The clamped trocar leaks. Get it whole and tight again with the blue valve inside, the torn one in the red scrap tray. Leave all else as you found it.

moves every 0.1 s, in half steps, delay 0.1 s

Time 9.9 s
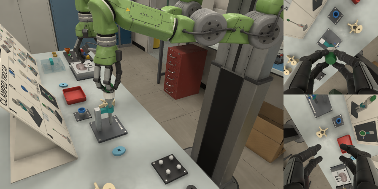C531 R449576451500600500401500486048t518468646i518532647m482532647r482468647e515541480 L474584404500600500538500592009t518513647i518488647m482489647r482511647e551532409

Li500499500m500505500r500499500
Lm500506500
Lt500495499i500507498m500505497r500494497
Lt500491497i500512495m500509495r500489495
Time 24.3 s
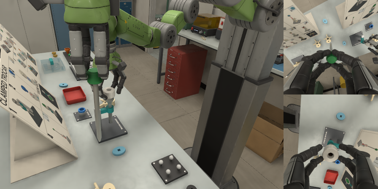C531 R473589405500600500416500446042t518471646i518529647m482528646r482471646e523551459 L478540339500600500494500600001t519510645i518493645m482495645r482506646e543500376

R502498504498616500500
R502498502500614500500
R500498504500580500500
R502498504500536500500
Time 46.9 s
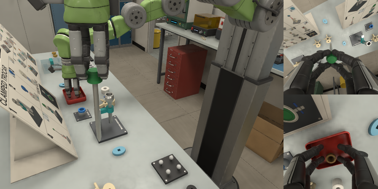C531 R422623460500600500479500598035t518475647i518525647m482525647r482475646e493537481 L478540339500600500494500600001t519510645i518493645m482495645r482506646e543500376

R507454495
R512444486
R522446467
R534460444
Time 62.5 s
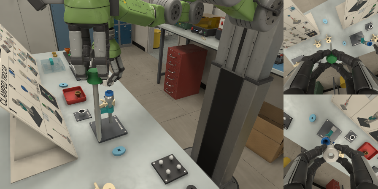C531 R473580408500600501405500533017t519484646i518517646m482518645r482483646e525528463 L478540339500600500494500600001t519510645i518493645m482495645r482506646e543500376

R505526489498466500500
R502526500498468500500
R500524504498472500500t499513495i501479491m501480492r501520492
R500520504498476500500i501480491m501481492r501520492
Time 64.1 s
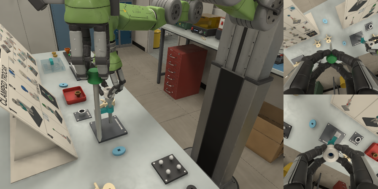C531 R473589405500600500424500565017t519484646i518517646m482518646r482482646e525530462 L478540339500600500494500600001t519510645i518493645m482495645r482506646e543500376

R500500502500618500500i501473487m501474488r501527487
R502500502500618500500i501474487m501474488r501527487
R502500502500618500500
R502500502500616500500
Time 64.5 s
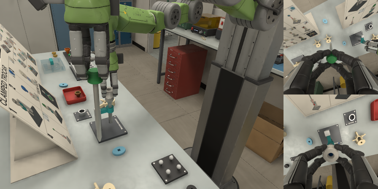C531 R473589405500600500507500600017t519484646i518517646m482518646r482483646e525534462 L478540339500600500494500600001t519510645i518493645m482495645r482506646e542500376

R502500502500616500500
R502500502500618500500
R502500500500618500500
R502500500500616500500i501473487m501474488r501527487
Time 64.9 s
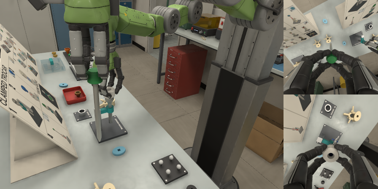C531 R473589405500600500572500570017t519484646i518517646m482518646r482483646e525538462 L478540339500600500494500600001t519509645i518493645m482495645r482506646e543500376

R502500500500616500500
R502500500500616500500
R502500500500618500500
R502500500500618500500
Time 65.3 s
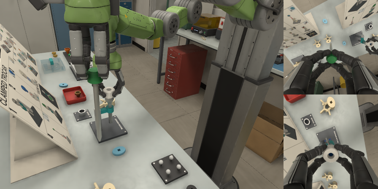C531 R473589405500600500599500484017t519484646i518517646m482518646r482483646e524542461 L478540339500600500494500600001t519509645i518493645m482495645r482506646e542500376

R500500500500616498500
R500500500498616500500
R500500500498618500500i501473487m501474488r501527487
R500500500500618500500
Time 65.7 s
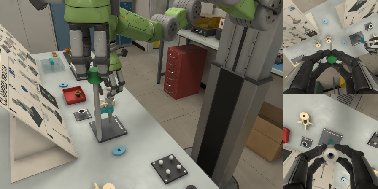C531 R474589405500600500563500422017t519484646i518517646m482518646r482483646e524546461 L478540339500600500494500600001t519510645i518493645m482495645r482506646e542500376

R500500500500616498500i501473487m501474488r501527487
R500500500500618500500i501473487m501474488r501527487
R500500500500618500500i501473487m501474488r501527487
R500500500500616500500
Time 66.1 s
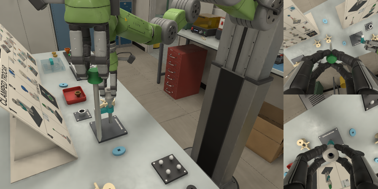C531 R474589405500600500485500401017t519484646i518517646m482518646r482482646e523549460 L478540339500600500494500600001t519510645i518493645m482495645r482506646e542500376

R500500500500616500500i501473487m501474488r501527487
R500500500500616500500
R500500500500616500500i501473487m501474488r501527487
R500500502500616500500i501473487m501474488r501528487
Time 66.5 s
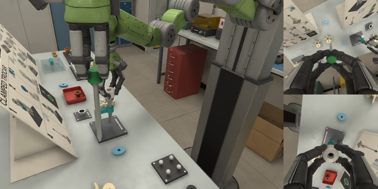C531 R474589405501600500412500452017t519484646i518517646m482518645r482482646e522551459 L478540339500600500494500600001t519509645i518493645m482495645r482506646e542500376

R500500502500614502500i501473487m501474488r501528487
R500500502500598502500i501473487m501474488r501527487
R500500502500578500500i501473487m501474487r501527487
R500500502500566500500i501473487m501474487r501527487
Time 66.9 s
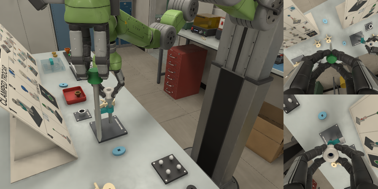C531 R474589405500600500400500510017t519484646i518517646m482518645r482482646e522553459 L478540339500600500494500600001t519510645i518493645m482495645r482506646e542500376

R498500504500550500500i501473487m501474487r501527487
R498500504500526500500i501473487m501474488r501528487
R498500504500508500500i501473487m501474488r501528487
Rt499519491i501473487m501474488r501528487
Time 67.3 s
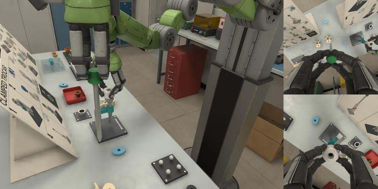C531 R473589405500600500406500533017t519484646i518517646m482518645r482482646e522554459 L478540339500600500494500600001t519510645i518493645m482495645r482506646e542500376

Ri501473487m501474488r501528487
Ri501473487m501474488r501528487
R500498504500500500500i501473487m501474488r501528487
Ri501473487m501474488r501528487
Ri501473487m501474488r501528487
Ri501473487m501474488r501528487
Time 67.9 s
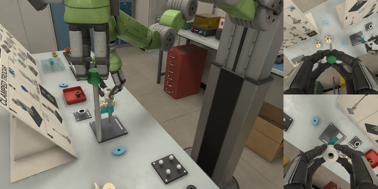C531 R473589405500600500406501533021t519482646i518518646m482519646r482480647e522554459 L478540339500600500494500600001t519510645i518493645m482495645r482506646e542500376

Rt499512495i501482493m501482493r501519493
Rt500503499i500495499m500496499r500505499
Rt500499500i500501500m500501500r500499500
Rt500499500i500501500m500501500
Rt500499500i500502500m500502500r500499500
Rt500498500i500502500m500502500r500499500
Rt500493500i500508500m500508500r500494500
Rt499490500i500511500m500511501r500491500
Rt499491500i500508500m500507501r500490500
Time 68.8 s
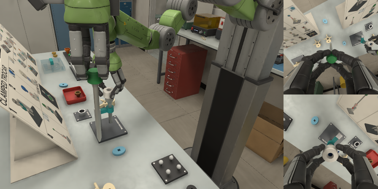C531 R473589405500600500406500533038t519473646i518527646m482528646r482473647e522554459 L478540339500600500494500600001t519509645i518493645m482495645r482506646e543500376

Rt499496500r500496500
R504496502500486500500t500500501
R504498502500446502500t500501500m500499500
R502500502500406502500r500501500
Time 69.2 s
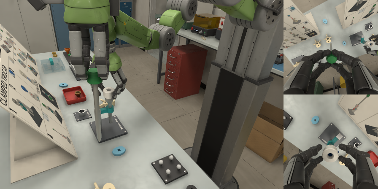C531 R473589405500600500402500518042t518471647i518529647m482529647r482470647e522554459 L478540339500600500494500600001t519510645i518493645m482495645r482506646e543500376

R502498502500386500500
R502498502500384500500
R502498504500384500500
R502498504500382500500
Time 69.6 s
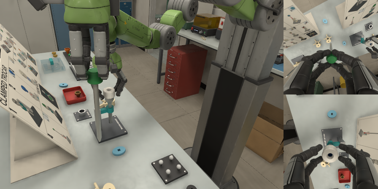C531 R473590405500600500419500441041t518471646i518529646m482528647r482471647e522553459 L478540339500600500494500600001t519510645i518493645m482495645r482506646e543500376

R502496504500382500500
R502498502500382500500
R502498502500382500500
R500498502500382500500
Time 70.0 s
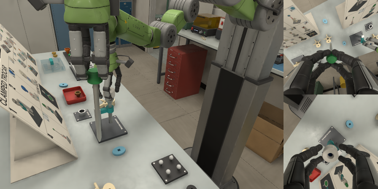C531 R473589404500600500500500400042t518471646i518529646m482528647r482471647e523550459 L478540339500600500494500600001t519510645i518493645m482495645r482506646e543500376

R500498504500384500500
R502498504500384500500
R502498504500382500500
R502498502500382500500
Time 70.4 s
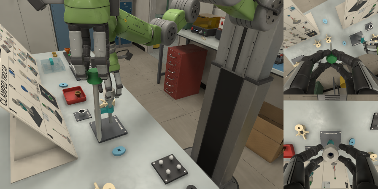C531 R473589405500600500567500426042t518471646i518529646m482528647r482471647e523548460 L478540339500600500494500600001t519510645i518493645m482495645r482506646e543500376

R502498502500382500500
R502498502500384500500
R502498504500382500500
R502498504500382500500
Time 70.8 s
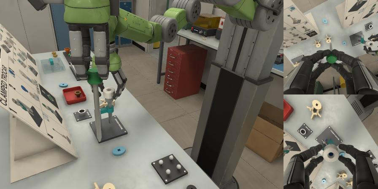C531 R473589405500600500599500510042t518471646i518529646m482528647r482471647e524545461 L478540339500600500494500600001t519510645i518493645m482495645r482506646e543500376

R500498502498384500500
R502498502498384500500
R502498504500382502500
R502498504500382502500
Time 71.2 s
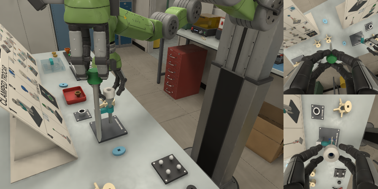C531 R473589405500600500560500580042t518471646i518529646m482528647r482471647e524542461 L478540339500600500494500600001t519509645i518493645m482495645r482506646e543500376

R502500502500382500500
R502498502500382500500
R500498502498382500500
R500498504498382500500
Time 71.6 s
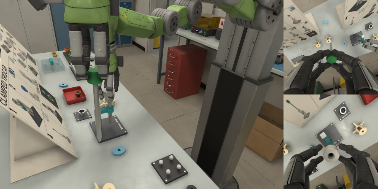C531 R473589404500600500491500600042t518471646i518529646m482528647r482471647e525538462 L478540339500600500494500600001t519509645i518493645m482495645r482506646e543500376

R502498504500382500500
R502498502500382500500
R502498502500382500500
R502498502500392500500
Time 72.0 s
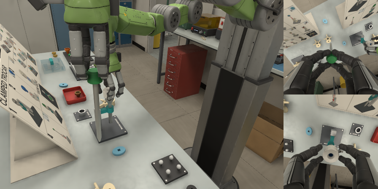C531 R473589405500600500415500552042t518471646i518529646m482528647r482471647e525535462 L478540339500600500494500600001t519509645i518493645m482495645r482506646e543500376

R502498502500422500500
R500498504500450500500
R500498504498464500500
R502500504498466500500
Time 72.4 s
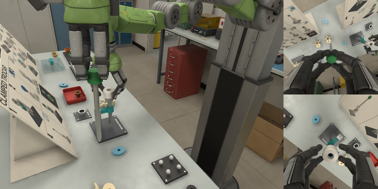C531 R473589405500600500402500520042t518471646i518529646m482528647r482471647e525533462 L478540339500600500494500600001t519509645i518493645m482495645r482506646e543500376

R502498502500466500500
R500498502500466500500
R502498502500472500500
Re500442500
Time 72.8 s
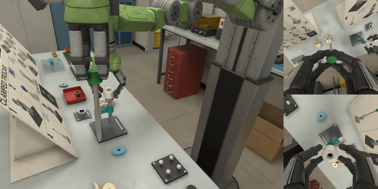C531 R473589405500600500400500497042t518471646i518529646m482528647r482471647e525526462 L478540339500600500494500600001t519510645i518493645m482495645r482506646e543500376

Re498472496 Le496502498
hold
hold
hold
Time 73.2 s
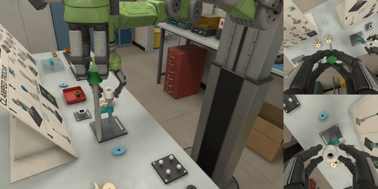C531 R473589405500600500400500496042t518471646i518529646m482528647r482471647e525522462 L478540339500600500494500600001t519509645i518493645m482495645r482506646e542500376

hold
hold
R502500504
hold
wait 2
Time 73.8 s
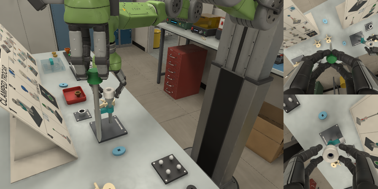C531 R473589405500600500400500496042t518471646i518529646m482528647r482471647e525522462 L478540339500600500494500600001t519510645i518493645m482495645r482506646e542500376

R500498504t500505500i500495500m500494500r500506500
Rt500511500i500489500m500489500r500511500
Rt500512500i500488500m500488500r500512500
Rt500502499i500496499m500495499r500504499
Rt500510495i500485494m500484493r500516493
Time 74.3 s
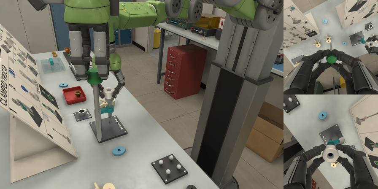C531 R473589405500600500400500496025t518479647i518521647m482519647r482479647e525522463 L478540339500600500494500600001t519509645i518493645m482495645r482506646e542500376

Rt500520490i500472486m500472485r500529485
R502496502500522500500t500519492i500474488m500474487r500526488
R502496502500564502500r500525489
R502494502500598502500m500476489
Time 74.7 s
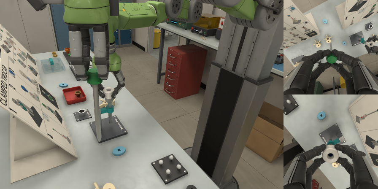C531 R473590405500600500401500515020t519482645i518518645m482517645r482482645e525523463 L478540339500600500494500600001t519509645i518493645m482495645r482506646e542500376

R502494502500608500500t500518492i500475488m500474487r500527487
R500496502500610500500t499521490i500471485m500470484r500530485
R500496502500610500500t499523489i500467483m500467482r500533483
R500494502500610502500t499524488i500466481m500465480r500535481
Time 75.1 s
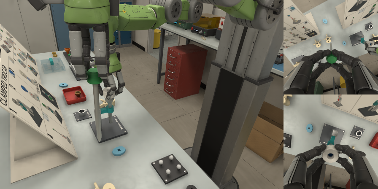C531 R473590405501600500440500580019t519482645i518517645m482517645r482483645e525528463 L478540339500600500494500600001t519510645i518493645m482495645r482506646e542500376

R500494502500612502500
R500494502500610502500
R500494502500610500500
R500494502500610500500
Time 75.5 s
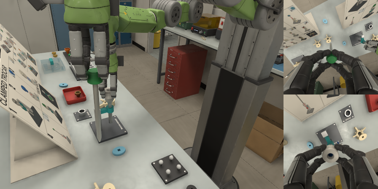C531 R474590405500600500514500599019t519482645i518517645m482517645r482483645e526532463 L478540339500600500494500600001t519509645i518493645m482495645r482506646e542500376

R500494502500610500500
R500494502500610502500
R500494502500612500500
R500494502500610500500
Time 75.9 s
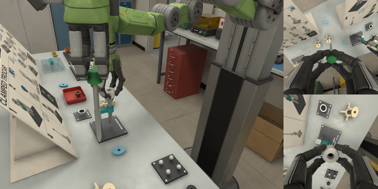C531 R474590405500600500585500552019t519483645i518518645m482517645r482483645e525536462 L478540339500600500494500600001t519509645i518493645m482495645r482506646e542500376

R500494502500610500500
R500494504500610500500
R500494504500612500500
R500494504500612500500
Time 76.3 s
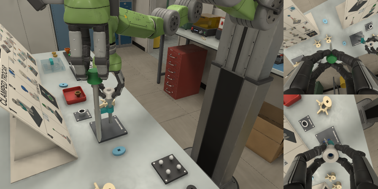C531 R474590405500600500597500477019t519483645i518518645m482517645r482483645e525540462 L478540338500600500494500600001t519509645i518493645m482495645r482506646e543500376

R500494504500610500500
R500494504500610500500
R500494504500610500500
R500494504500610500500
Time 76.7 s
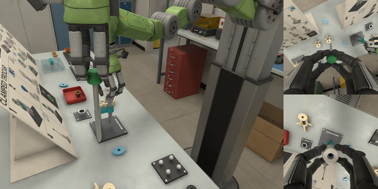C531 R473590405500600500561500421019t519483645i518518645m482517645r482483645e524543461 L478540339500600500494500600001t519509645i518493645m482495645r482506646e543500376

R500494504500610500500
R500494504500612500500
R500494504500610500500
R500494504500610500500
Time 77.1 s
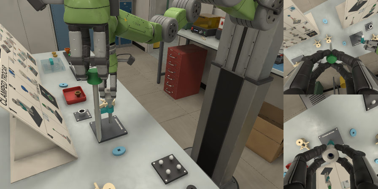C531 R473590405500600500478500402019t519482645i518518645m482517645r482483645e524546461 L478540339500600500494500600001t519509645i518493645m482495645r482506646e543500376

R502494504500610500500
R502494504500612502500
R502494504498610500500
R502494504498602500500
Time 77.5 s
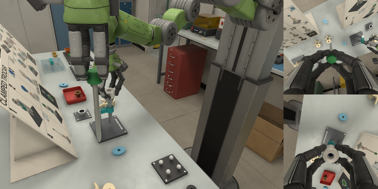C531 R473590405500600500421500438019t519482645i518517645m482517645r482483645e523549460 L478540339500600500494500600001t519509645i518493645m482495645r482506646e543500376

R502494502500586500500
R502494502500566500500
R502494502500548500500
R500494502500538500500
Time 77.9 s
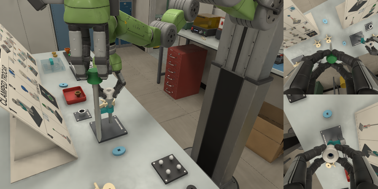C531 R473590405500600500401500484019t519482645i518517645m482517645r482483645e523551460 L478540339500600500494500600001t519509645i518493645m482495645r482506646e543500376

R500494502500534500500t499518492i501473487m501473487r501527487
R502494502500530500500t499519492i501473487m501472487r501527487
R502498502500498500500t499522490i501469484m501469484r501531484
Ri501469484m501468483r501531484
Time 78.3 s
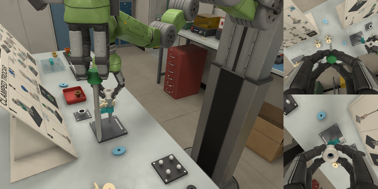C531 R473590405500600500400500499019t519482645i518517645m482517645r482483645e523551460 L478540339500600500494500600001t519509645i518493645m482495645r482506646e543500376

Ri501469484m501469483r501531484
Ri501469484m501469483r501531484
Ri501469484m501469483r501531484
Rt499524488i501466480m501466480r501535480
R502498502500508500500i501466480m501466480r501535480
R502498502500518500500i501466481m501466480r501535481
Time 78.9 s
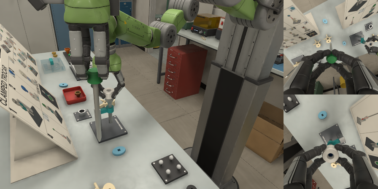C531 R473590405500600500400500498019t519482645i518517645m482516645r482483645e523551460 L478540339500600500494500600001t519509645i518493645m482495645r482506646e542500376

R502498502500524500500i501466481m501466481r501534481
R502498502500526500500i501466481m501466481r501534481
R502498502500524500500i501466481m501466480r502534481
R502496502500522500500i502466481m502466480r502534481
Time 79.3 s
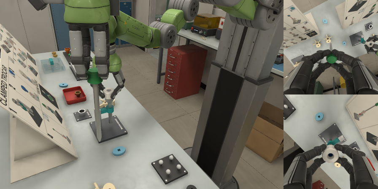C531 R473590405501600500401501514019t519482645i518517645m482516645r482483645e523552460 L478540339500600500494500600001t519509645i518493645m482495645r482506646e542500376

R502498502500518500500i502466481m502466480r502534481
R502498502500494500500i502466481m502465480r502534481
Ri502466481m502466481r502535481
Ri502466481m502466481r502535481
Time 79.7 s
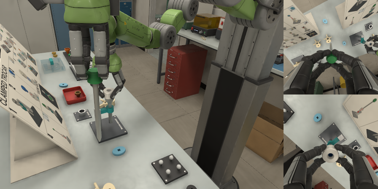C531 R473590405501600500401501515019t519483645i518517645m482516645r482483645e522552459 L478540339500600500494500600001t519509645i518493645m482495645r482506646e542500376

Ri502466481m502466481r502535481
Ri502466481m502466481r502535481
Rt499515494i501478490m501478490r501522490
Rt500503499i500496499m500496499r500504499
Rt500499500i500501500m500501500r500499500
Rt500499500i500501500m500501500r500499500
Rt500499500i500501500m500501500r500499500
Rt500498500i500501500m500502500r500499500
Rt499491500i500508500m500510500r500492500
